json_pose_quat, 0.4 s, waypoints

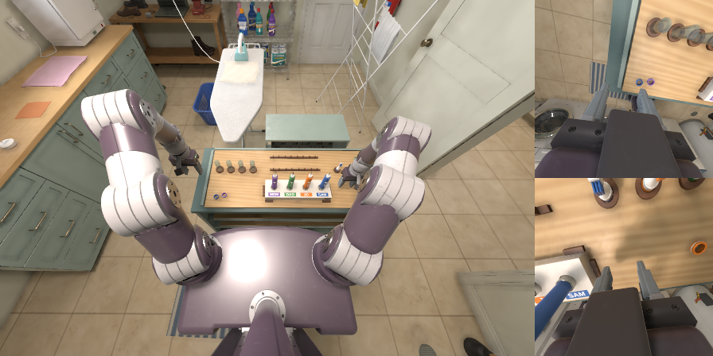R 426 -392 67, 0 0 -100, -1 -100 0, 46. L 426 327 190, 0 0 -100, 0 -100 0, 52. Base. Head 0 60. Camera 10 0 858, 50 0 -87, 0 -100 0
{"right": {"position": [0.426, -0.392, 0.067], "rotation": [0.001, -1.000, 0.005, -0.001], "gripper": 0.046}, "left": {"position": [0.426, 0.327, 0.190], "rotation": [0.001, 1.000, 0.001, 0.000], "gripper": 0.052}, "base": [0.000, 0.000, 0.000], "head": [0.001, 1.051]}

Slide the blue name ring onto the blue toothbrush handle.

{"right": {"position": [0.426, -0.390, 0.068], "rotation": [-0.001, -1.000, 0.005, -0.002]}, "left": {"position": [0.426, 0.330, 0.189], "rotation": [0.003, 1.000, 0.001, 0.000]}, "base": [0.000, -0.037, 0.000]}
